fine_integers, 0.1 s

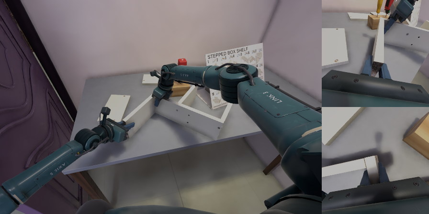R 666 -241 73, 24 18 -95, 58 -82 0, 18. L 574 -69 77, 52 -72 -46, -82 -58 -1, 18. Base. Head -22 42. Camera 106 -31 580, 69 -28 -67, -37 -93 0
66551,-24052,7334,-28734,-9110,-4418,1788,57407,-6938,7656,20799,-10791,12676,1767,0,0,0,-3823,7330

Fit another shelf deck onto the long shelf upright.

66713,-23899,7233,-28778,-9215,-4486,0,57220,-6770,7486,21067,-10898,12461,0,9,12,5,-3821,7325
